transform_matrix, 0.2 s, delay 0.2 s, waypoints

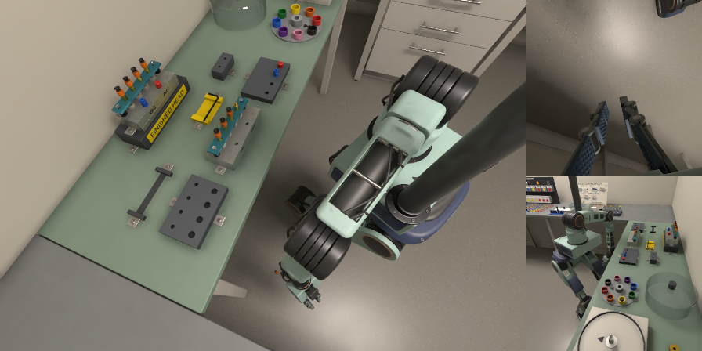R -112 369 359, -44 2 -90, -2 -100 -1, 24. Camera -26 465 1430, 35 -27 -90, -68 -73 -5
matrix: 0.897 -0.017 -0.442 -0.112 -0.012 -1.000 0.015 0.369 -0.442 -0.008 -0.897 0.359; gripper: 0.024

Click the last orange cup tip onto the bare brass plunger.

matrix: 0.897 -0.017 -0.442 -0.112 -0.012 -1.000 0.015 0.368 -0.442 -0.008 -0.897 0.322
